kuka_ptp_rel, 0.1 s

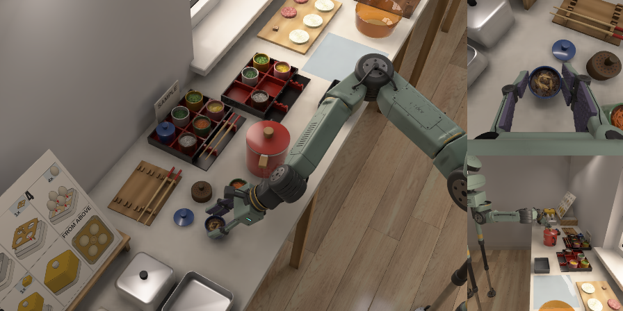R joints 27 99 -99 117 -129 59 74, 747 311 56, 59 36 -72, 53 -85 0, 53. Torso joints 601. Base. Camera 335 884 1247, 32 -52 -79, -84 -54 1

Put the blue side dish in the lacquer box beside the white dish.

PTP_REL {A1 1.07, A2 1.37, A3 1.74, A4 0.20, A5 2.58, A6 0.07, A7 -1.52}
GRIP(45.5)
